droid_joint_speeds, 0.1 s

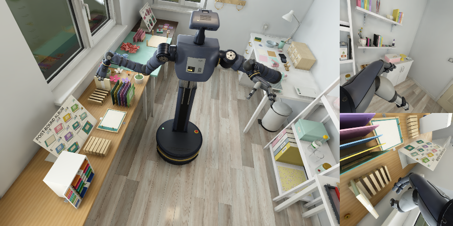R joints -28 24 95 93 40 -86 -94, -11 -758 240, -36 -54 -76, 91 -3 -41, 20, tips 15 29 124, 24 64 125, 6 64 125, -9 40 66, -21 39 60. L joints 59 73 -29 141 37 -99 123, 493 330 596, 78 -23 -58, -41 -89 -20, 96, tips 15 12 123, 21 -106 124, 4 -106 125, -13 -107 122, -28 -104 102. Torso joints 815. Base. Camera 1272 -164 1263, -68 1 -74, -6 100 8

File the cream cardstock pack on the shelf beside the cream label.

[-0.14, 0.31, 0.48, -1.01, 0.23, 0.06, -0.17, 0.79, 0.000, 0.000, 0.000, 0.000, 0.000, 0.000, 0.000, 0.000, 0.000, 0.000, 0.000, 0.000, 0.000, 0.000, 0.000, -0.01, 0.01, 0.00, 0.00, -0.01, 0.01, 0.00, 0.00, 0.000, 0.000, 0.000, 0.000, 0.000, 0.000, 0.000, 0.000, 0.000, 0.000, 0.000, 0.000, 0.000, 0.000, 0.000, 0.002, 0.000, 0.000, 0.00]
